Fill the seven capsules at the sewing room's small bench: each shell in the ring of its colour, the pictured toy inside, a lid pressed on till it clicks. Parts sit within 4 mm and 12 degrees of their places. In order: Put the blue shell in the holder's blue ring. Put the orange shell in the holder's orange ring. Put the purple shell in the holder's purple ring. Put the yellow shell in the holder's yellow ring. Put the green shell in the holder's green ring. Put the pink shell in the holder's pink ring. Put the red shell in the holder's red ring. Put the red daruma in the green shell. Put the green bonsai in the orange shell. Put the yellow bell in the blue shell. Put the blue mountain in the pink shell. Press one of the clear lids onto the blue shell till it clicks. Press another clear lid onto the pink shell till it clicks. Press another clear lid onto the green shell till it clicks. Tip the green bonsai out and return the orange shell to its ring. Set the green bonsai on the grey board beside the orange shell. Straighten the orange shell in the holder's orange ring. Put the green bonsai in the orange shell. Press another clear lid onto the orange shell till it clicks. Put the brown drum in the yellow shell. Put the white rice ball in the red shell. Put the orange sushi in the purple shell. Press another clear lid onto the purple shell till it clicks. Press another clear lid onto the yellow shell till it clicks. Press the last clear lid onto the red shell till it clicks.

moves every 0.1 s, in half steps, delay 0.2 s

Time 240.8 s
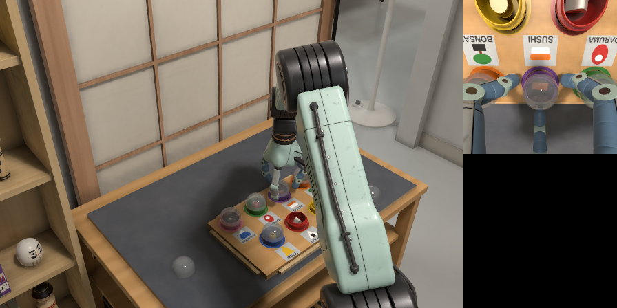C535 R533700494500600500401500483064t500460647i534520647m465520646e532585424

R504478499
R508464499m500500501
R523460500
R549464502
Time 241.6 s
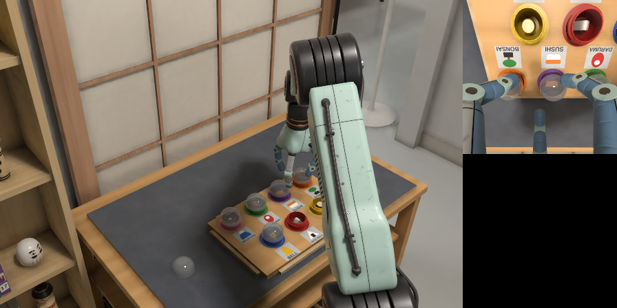C535 R543689495500600500401500483064t500460647i534520647m465520647e537581421

R599500504
R599500504
R598502502
R598506502
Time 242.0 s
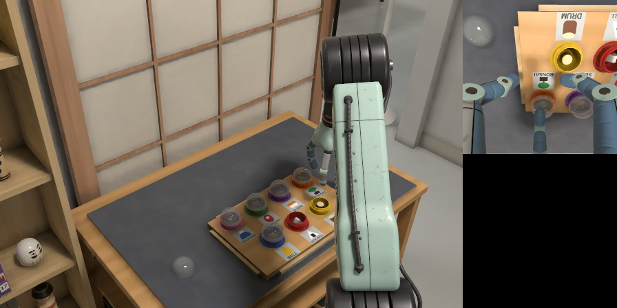C535 R564689495499600500401499483064t500460647i534520647m465520647e549581423

R588512503
R575520503
R558528501
R536532500
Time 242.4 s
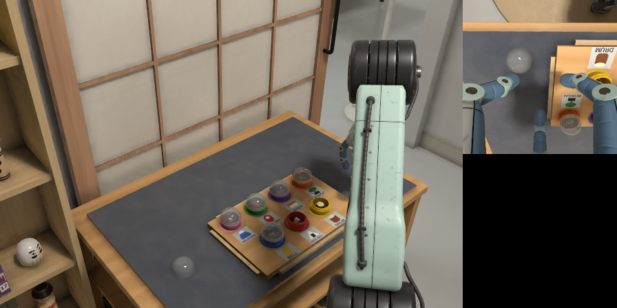C535 R587691496499600500401499483064t500460647i534520647m465520647e563585425

R519524500
hold
R501502502
hold
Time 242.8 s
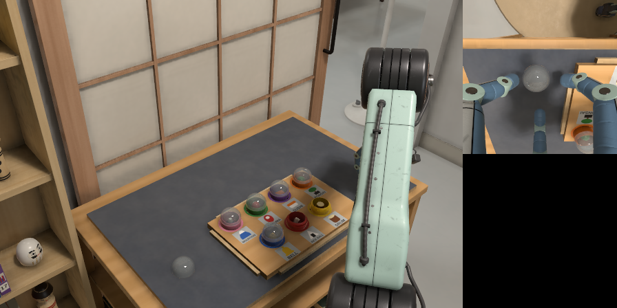C535 R594696496499600500401499483064t500460647i534520647m465520647e566588427

R500500500
R501508502
R503522508
R503534509
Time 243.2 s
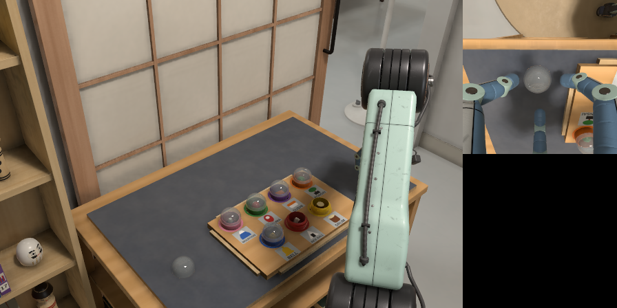C535 R594696496500600500401500483064t500460647i534520647m465520647e567589427

R502540506
R500538500
R500530500
R500518500
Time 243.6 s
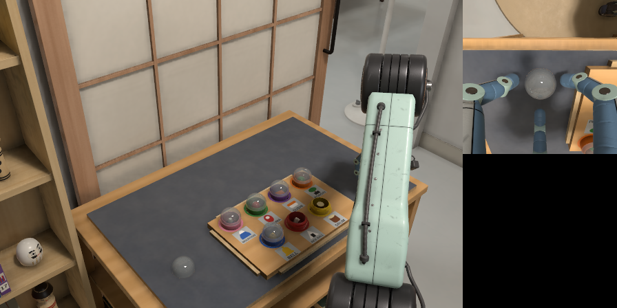C535 R595703498500600500401499483064t500460647i534520647m465520647e568593430

hold
hold
R500500500
hold
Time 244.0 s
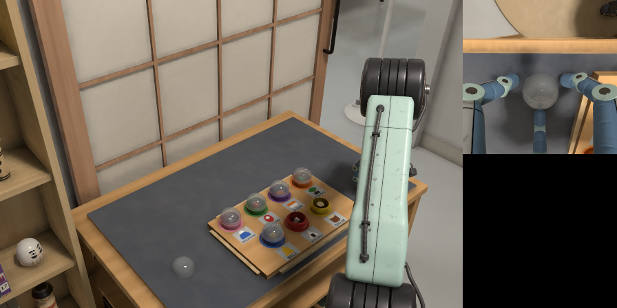C535 R595707498500600500401500483064t500460647i534520647m465520647e568595432

Rt500505500i495497500m505497500
hold
Rt500505500m505497500
Rt500505500i495497500m505497500
Rt500505500i495497500m505497500
Rt500505500i495497500m505497500
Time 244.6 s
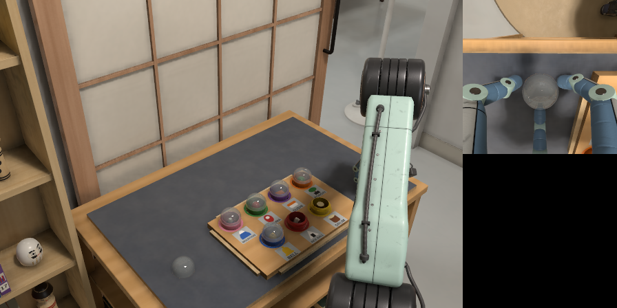C535 R595707498500600500401500483054t500465647i530517647m470517647e568595432

Rt500502500i497498499m504498499
Rt500506498i491495497m509495497
Rt500510496i486493494m514492494
Rt500511496i485492494m515491494
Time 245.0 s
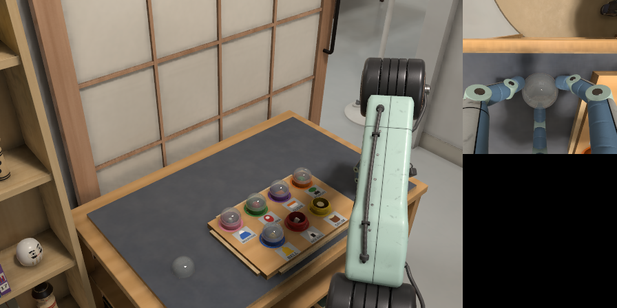C535 R595707498500600500401500483048t500468647i528516647m472516647e568595431

R500494500
R500480500499500498500
R497464499i486493495
R492450496
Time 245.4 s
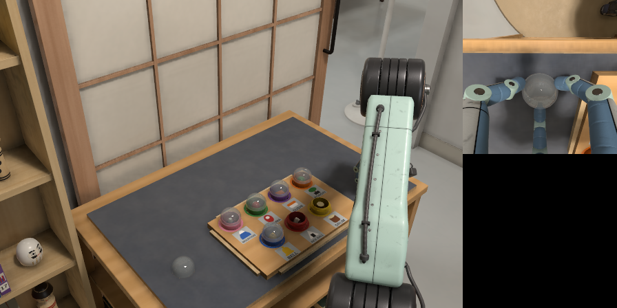C535 R595707498500600500401500483045t500469646i527515646m474515647e568594431

R480440490
R457438481
R435450472
R418470465
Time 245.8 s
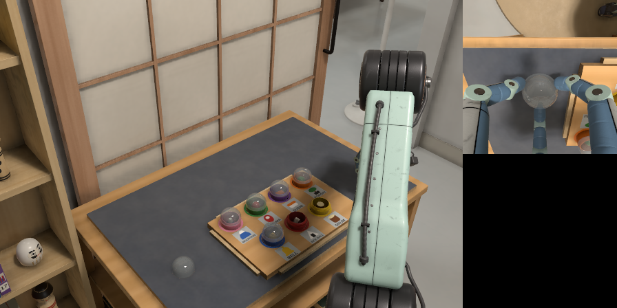C535 R592695496501600500401501483045t500470646i527515646m474515647e563586425

R410486462
R410498462
R415506464
R425512467
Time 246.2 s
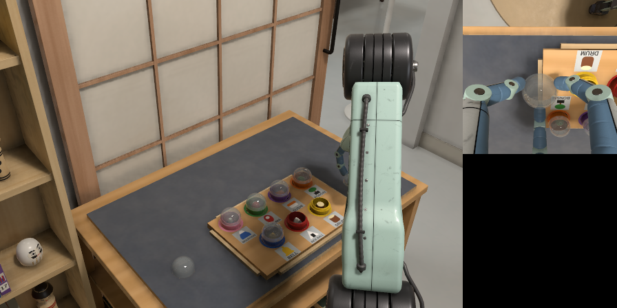C535 R576689489501600500401501483045t500470646i527515646m474515647e554579420

R442518474
R462524483
R478522491
hold
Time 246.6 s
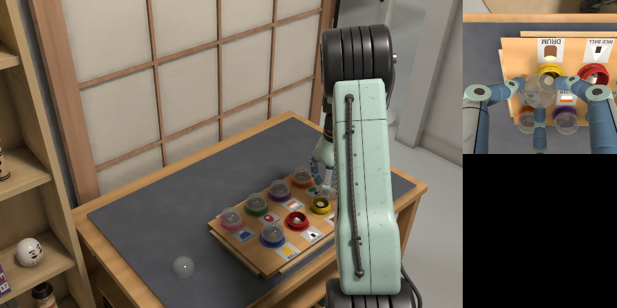C535 R559692482501600500401501483045t500470646i527515646m474515647e544575416

hold
R500500500
hold
R500506500
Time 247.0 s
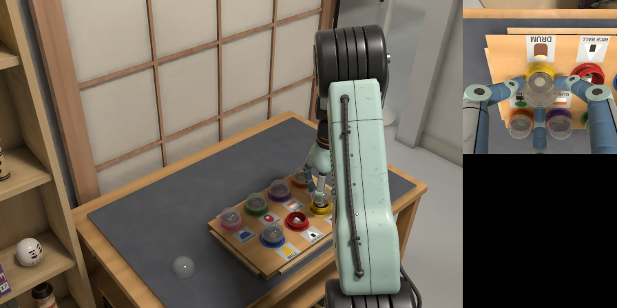C535 R557694481501600500401501483045t500469646i527515646m474515647e544575416

R501516497
R501520497501500502500
R500518500
R500514500
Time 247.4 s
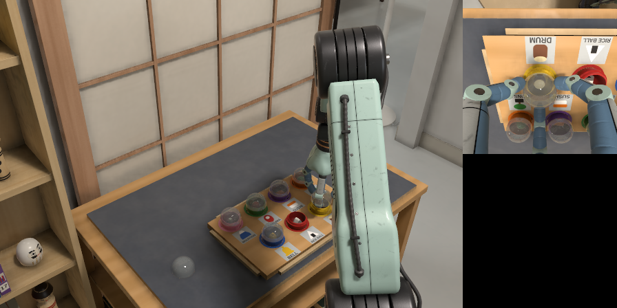C535 R557696481500600500401500483045t500469646i527515646m473515647e544576417

R500510500
R500508500
R500508500
R500506500
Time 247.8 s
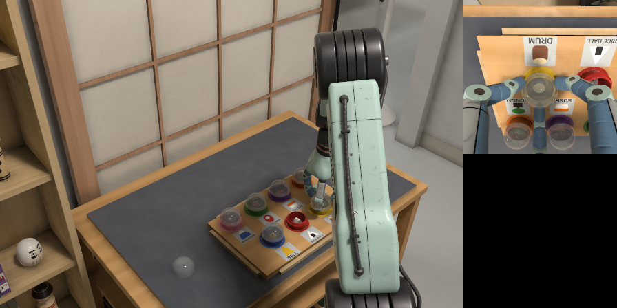C535 R557699481500600500401500483045t500469646i527515646m473515647e544577418

R500506500
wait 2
R500508500t500518493i476488489m523486489
R500512500t500529486i465481478m535480478
R500516500t500531485i462479476m537478475
R500520500m537478475
R500526500500500500500i463479476m537479475
R497530499
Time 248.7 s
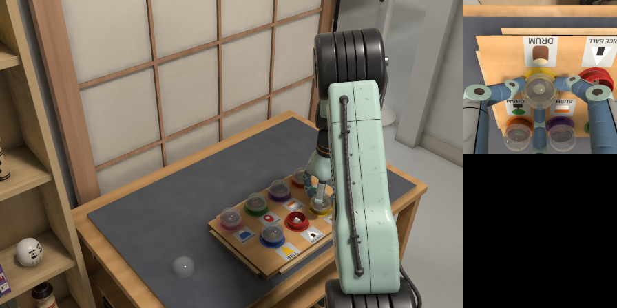C535 R557700481500600500401500483044t500471645i526515646m474515646e544578419

R499530498
R500534500
hold
hold
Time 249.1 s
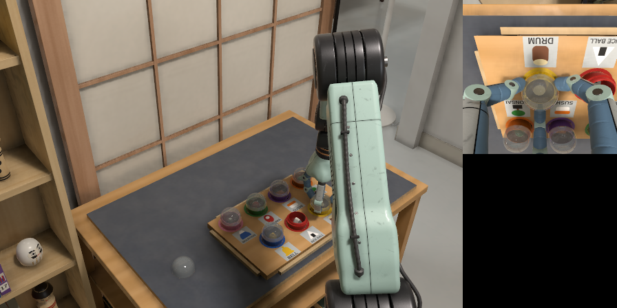C535 R557701481500600501401500483044t500471645i526515645m474515645e544578419

R499524498
R499516498
R500512500
R500508500
hold
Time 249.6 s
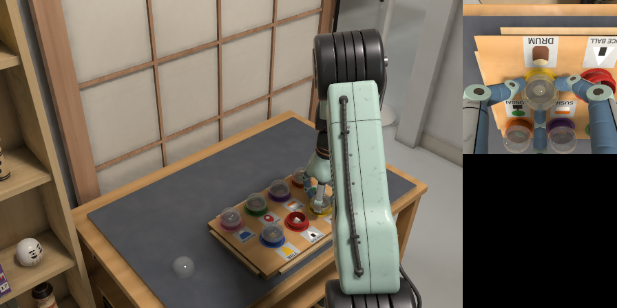C535 R557701481500600501401500483044t500471645i526515645m474515645e544578419

hold
R499506498t500527487i465480479m534480479
R499504498t500521491i472484486m528483486
R500500500t500517494i476487490m523486490
R500496500t500515495i480489492m520488492
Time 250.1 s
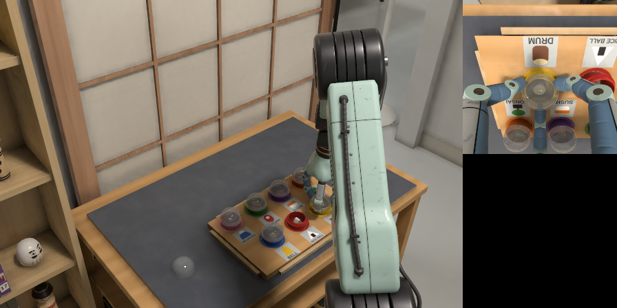C535 R557700481500600501401500483044t500470645i526515645m474515645e544578419

R500490500t500513496i482491493m518489493
R499484498t500511496i484492494m516491494
R499486498t500510497i485493495m514491495
Ri486493495m513492495
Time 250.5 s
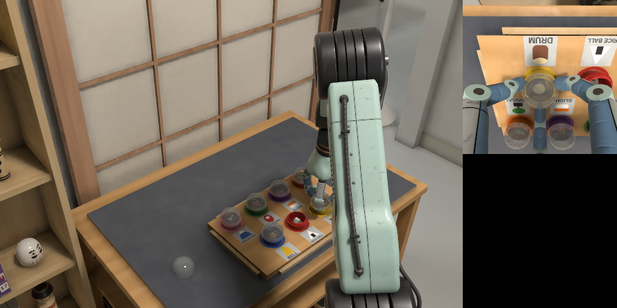C535 R557698481500600500401500483045t500470646i527515646m474515646e544577418

R501500502t500509497i487493495
Ri488493496m513493495
Ri488494496
Rt500509498m512493496
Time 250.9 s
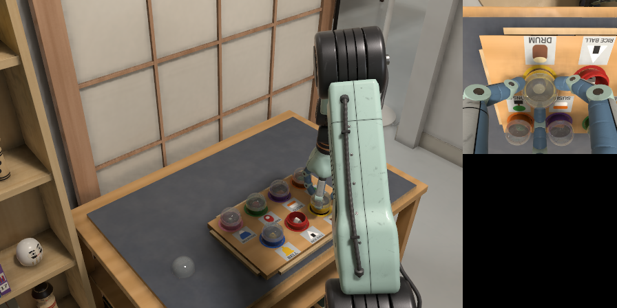C535 R557697481500600500401500483045t500469646i527515646m474515646e544576417

R500504500t500507498i490495497m510494497
R498510501t500506498i491496497m508495497
R496512501t500505499i492496498
R498512501i493497498m507496498
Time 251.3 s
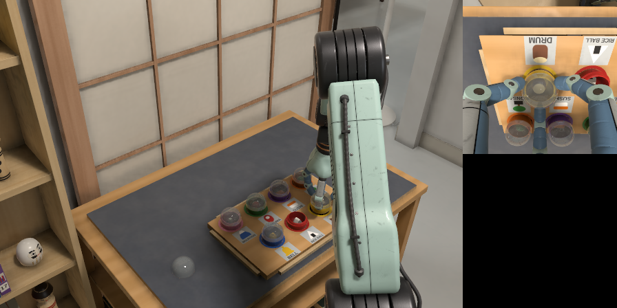C535 R557698481500600500401500483046t500469646i527515646m473516646e544576417

R500510500t500505499
R500506500m506496498
R500506500t500504498i493497498
Ri494497498
R500506500t500504499m506497498
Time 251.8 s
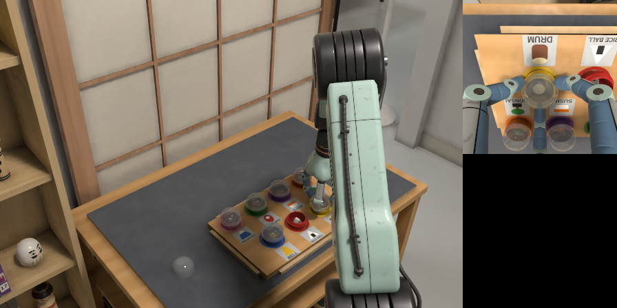C535 R557700481500600500401500483047t500468646i527515646m473515646e544578419

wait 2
Rt500502500i497499500m503498500
Rt500500499i500500501m500500501
Rt500498500i502501500m498501500
Rt500496500i503502500m497502500
Rt500493500i506503499m494504499
Ri505503500m494503500
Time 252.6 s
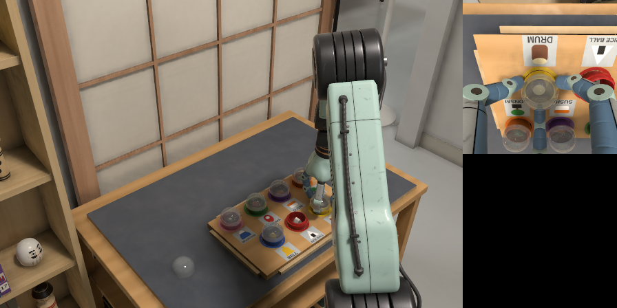C535 R557701481500600500401500483051t500466646i530516646m471517646e544578419

Rt500497500m496502500
hold
hold
R500496500i500501500
R500492500
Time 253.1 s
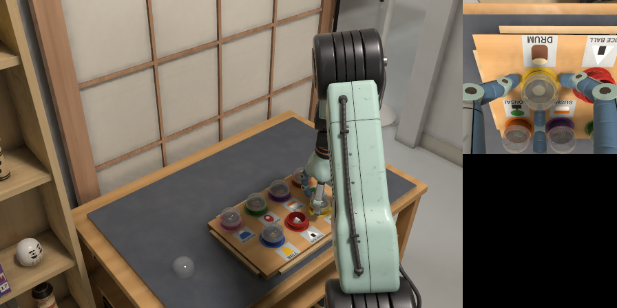C535 R557701481500600500401500483063t500461646i534519646m466520646e544578419

R500486500
R497476499
R492462494
R473456484
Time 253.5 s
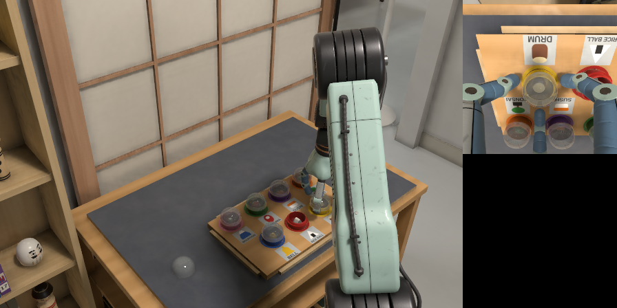C535 R557698481500600500401500483063t500461646i534520646m466520646e544577418

R447462470
R424474459
R411488451
R406496448
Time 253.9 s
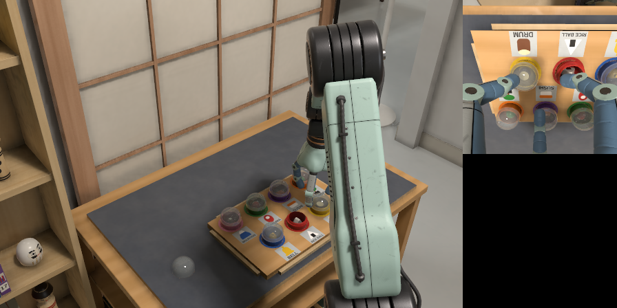C535 R546689475500600501401500483063t500461646i534520646m466520646e537570409

R403500447
R403500447
R403500447
R403500447
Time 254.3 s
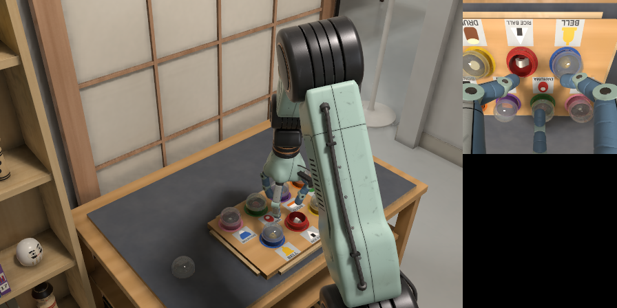C535 R525689463501600501401501483063t500461646i534520646m466520646e527567399

R403500447
R405500446
R403500447
R403502447
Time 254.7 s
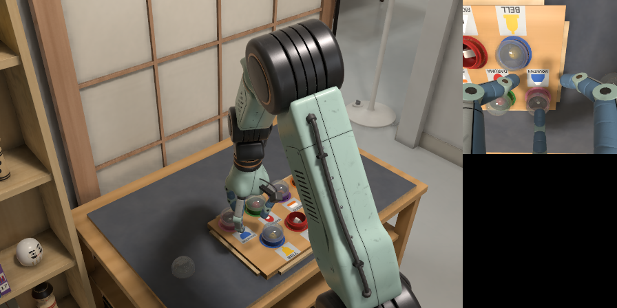C535 R507689453501600501401501483063t500461646i534520646m466520646e520566392

R403504447
R409510451
R422518458
R439526466
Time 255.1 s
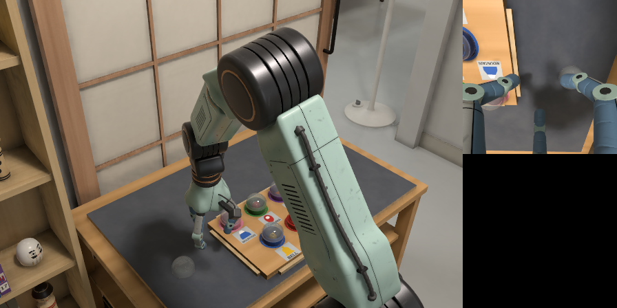C535 R486690441501600501401501483063t500461646i534520646m466520646e512566384

R460532478
R479528488
R490514497
hold
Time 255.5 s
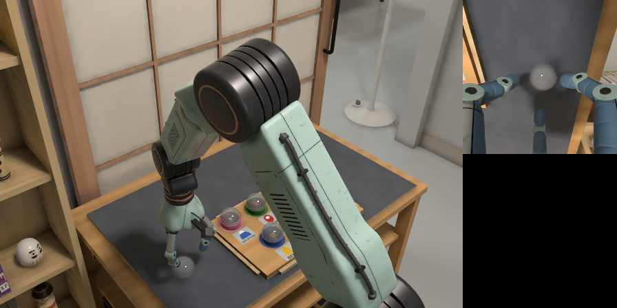C535 R474696435501600500401501483063t500461646i534520646m466520646e504570383

hold
hold
hold
R502516499
R502530499
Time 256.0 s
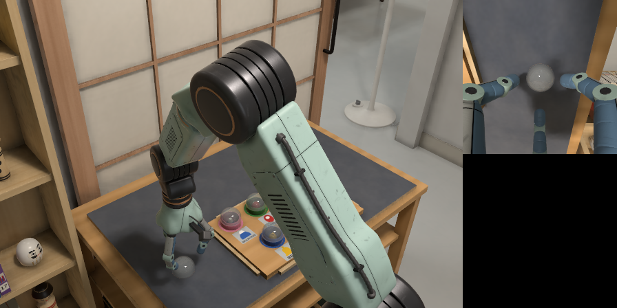C535 R473697435500600500401500483063t500461646i534520646m466520646e503570383

R500538500
R500540500
R500532500
R500522500
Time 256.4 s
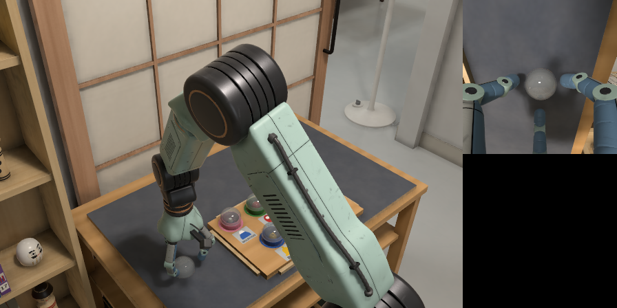C535 R474704434500600500401500483063t500461646i534520646m466520646e500574387

R500510500
R500504500
hold
hold
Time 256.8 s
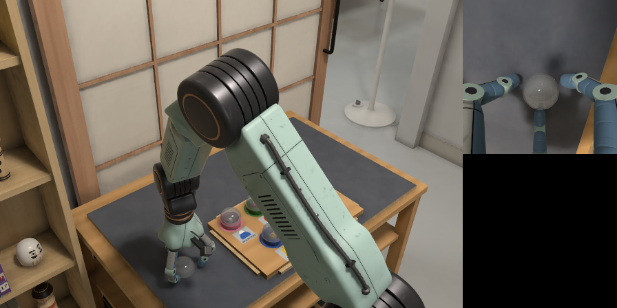C535 R474707434500600500401500483063t500461646i534520646m466520646e499575388

Rt500504500i496498500m504498500
hold
Rt500504500
Rt500504500i497498500m504498500
Rt500504500i497498500m504498500
Rt500504500i497498500
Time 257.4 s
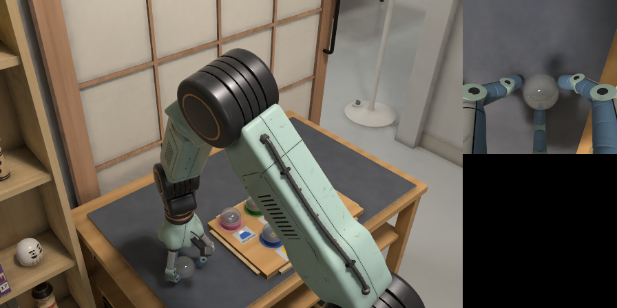C535 R474707434500600500401500483055t500465646i531518646m469518646e499575388

Rt500504500i496498500m504498500
Rt500499500i500500501m500500501
Rt500503499i495497498m505497498
Rt500507498i489494496m511494496
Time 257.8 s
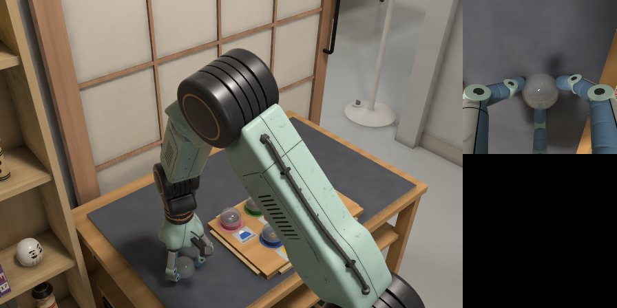C535 R474707434500600500401500483048t500469646i529516647m472516647e499575388

R500498500t500511497i486492495m514492495
R500488500
R500474500
R504456501498500501500i488494496
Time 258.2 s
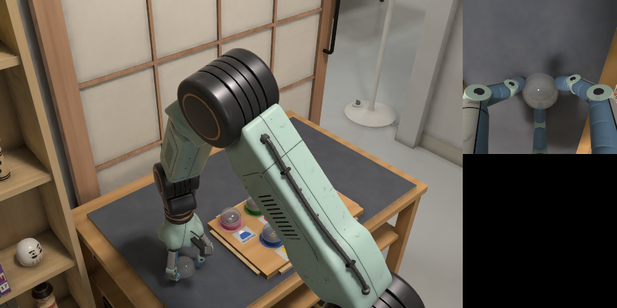C535 R474707434500600500401500483045t500470646i527515646m473515646e499575388

R512442504
R531438517500500500500
R554440526
R574460536
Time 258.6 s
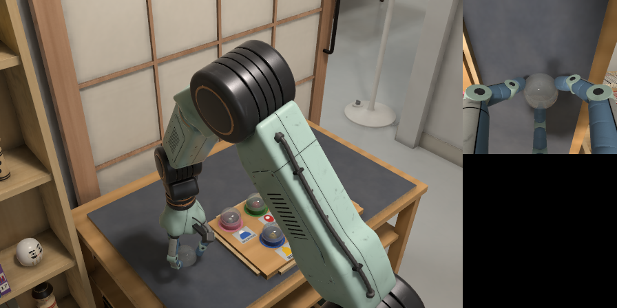C535 R477695436500600500401500483045t500470646i527515646m474515646e506569383

R587480542
R592494544
R592498544
R592500546
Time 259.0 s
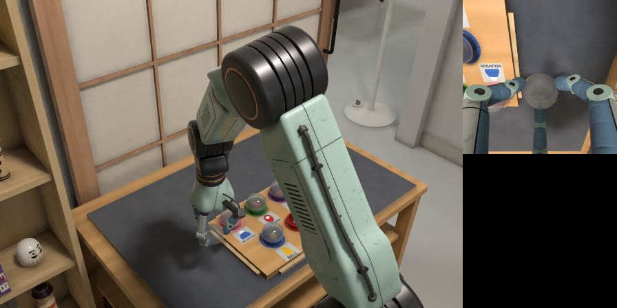C535 R495689445499600500401499483045t500470646i527515646m474515646e515565385

R592502546
R592502544
R592502544
R592502544
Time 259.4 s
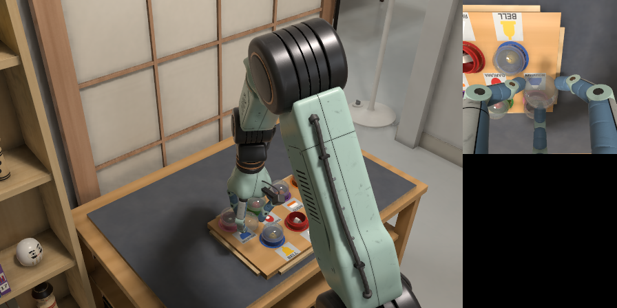C535 R515689454499600499401499483045t500470646i527515646m474515646e523565393

R589504543
R579510538
R567516534
R547522524
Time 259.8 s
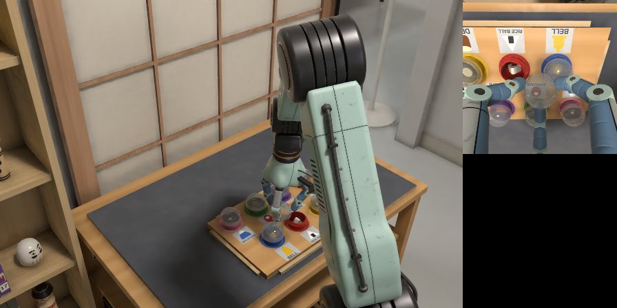C535 R532689463499600499401499483045t500470646i527515646m474515646e529566399

R529524515
R515518507
Ri487495496m511492496
hold
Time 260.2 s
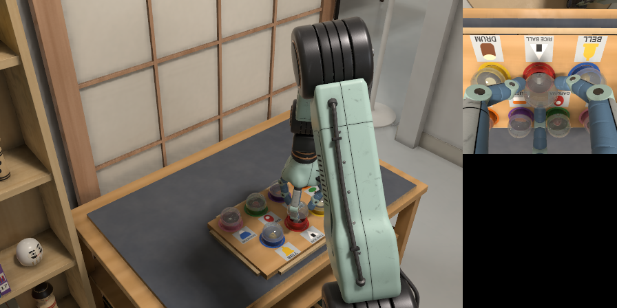C535 R541694467499600499401499483045t500470646i527515646m474515646e535570407

hold
R496508499
R496518499
R496520499i489493496m513493495
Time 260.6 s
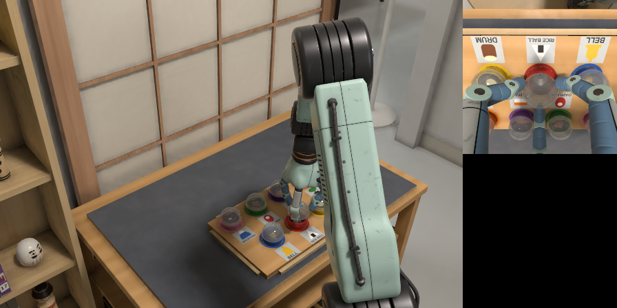C535 R541695467500600500401500483045t500470646i527516646m473515646e535570407

R497514499
R499510498
R500510500
R500508500
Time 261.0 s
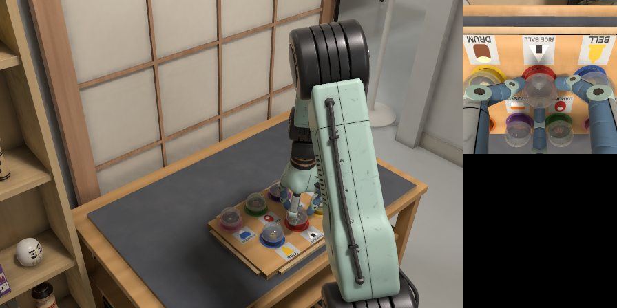C535 R541698467500600500401500483045t500470646i527515646m473515646e534571409

R500508500
hold
hold
R500508500t500513495i484492494m516491494
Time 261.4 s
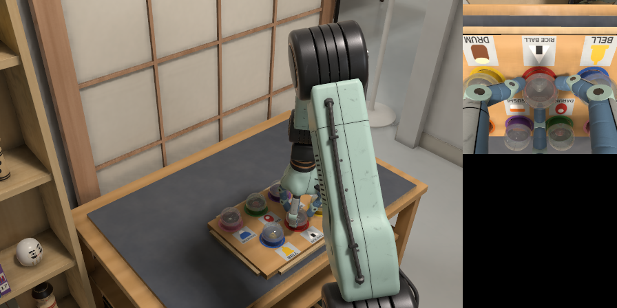C535 R541700467500600500401500483045t500470646i527515646m473515646e534572410

R500510500t500523490i472485486m527484486
R500514500t500530485i464480478m536479478
R500520500m536479477
R499524498t500529485i464479478
R499528498t500528486i464479477m536479477
R497530499
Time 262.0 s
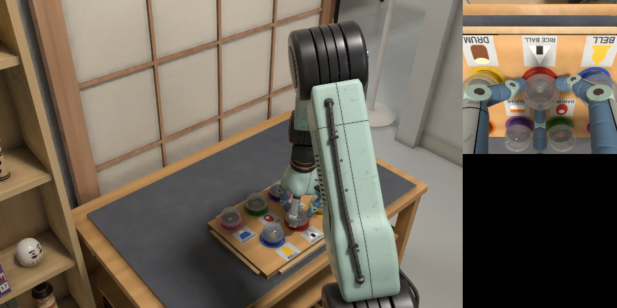C535 R541700467500600500401500484044t500471645i527516645m474516645e534572410

R497532499
hold
hold
R500522500
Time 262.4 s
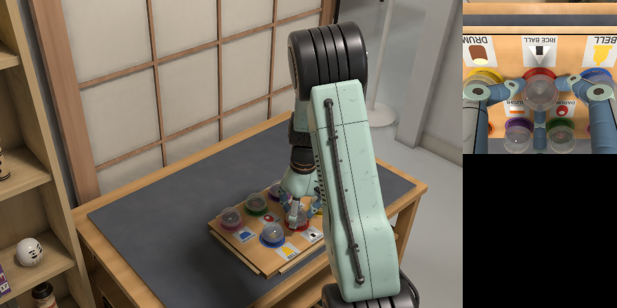C535 R541701467500600501401500484044t500471645i527515644m474515645e534573411

R500514500
R499510498
R499506498
hold
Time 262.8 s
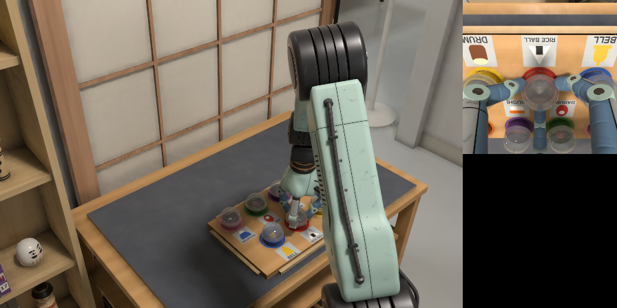C535 R541701467500600500401500484044t500471645i527514644m474515645e534573411

hold
R500504500t500527488i467482481m533481480
R500502500t500521492i473486488m526485487
R499498498t500517494i478488491m522487490
R499494498t500514496i481490493m518489493
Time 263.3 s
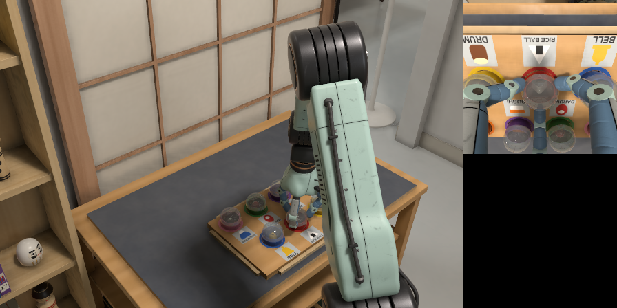C535 R541700467500600500401500484044t500470645i527514645m474515645e534572410

R502488499t500512496i483492494m516491494
R502482499t500511497i485493495m514492495
R500486500t500510497i486494495m513492495
Rt500509498i487494496m512493496
